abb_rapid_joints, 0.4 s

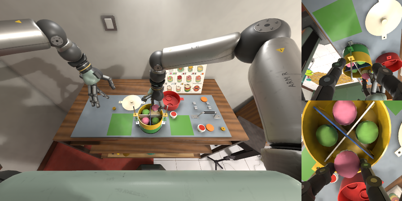R joints 107 12 -116 96 -65 18 129, 500 -28 170, -7 2 -100, 71 70 -4, 40, tips 0 -37 146, 23 93 136, 0 20 158, -23 92 137. L joints 124 51 -125 103 -64 37 -61, 509 237 282, -10 -36 -93, 90 -42 6, 45, tips 0 44 145, 23 -92 137, 0 -18 157, -23 -92 137. Torso joints 800. Base. Head 0 52. Camera 131 1 700, 61 0 -79, 0 -100 0
T_ROB_R: MoveAbsJ [106.9,11.8,-116.1,96.0,-65.2,18.1,128.8], vmax, fine, tool0;
T_ROB_R: g_MoveTo 39.5;
T_ROB_R: Set_thumb [0.0,-36.8,146.3];
T_ROB_R: Set_index [23.0,92.7,136.4];
T_ROB_R: Set_middle [0.0,20.4,157.6];
T_ROB_R: Set_ring [-23.0,92.3,136.7];
T_ROB_L: MoveAbsJ [124.5,50.8,-125.0,103.3,-63.9,36.6,-61.2], vmax, fine, tool0;
T_ROB_L: g_MoveTo 44.8;
T_ROB_L: Set_thumb [0.0,44.5,145.0];
T_ROB_L: Set_index [23.0,-92.4,137.0];
T_ROB_L: Set_middle [0.0,-18.0,156.9];
T_ROB_L: Set_ring [-23.0,-92.3,136.6];
Set_torso [800.2];
Set_base [0.0,0.0,0.0];
Set_head [-0.1,52.0];

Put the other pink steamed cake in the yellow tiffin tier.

T_ROB_R: MoveAbsJ [106.0,11.6,-116.5,95.5,-64.8,17.4,128.5], vmax, fine, tool0;
T_ROB_R: g_MoveTo 25.0;
T_ROB_R: Set_thumb [0.0,-33.9,146.2];
T_ROB_R: Set_index [23.0,92.8,136.2];
T_ROB_R: Set_middle [0.0,14.9,156.9];
T_ROB_R: Set_ring [-23.0,92.3,137.3];
T_ROB_L: Set_thumb [0.0,44.8,145.3];
T_ROB_L: Set_index [23.0,-92.2,137.0];
T_ROB_L: Set_middle [0.0,-18.4,157.1];
T_ROB_L: Set_ring [-23.0,-91.9,137.3];
Set_head [0.0,52.0];
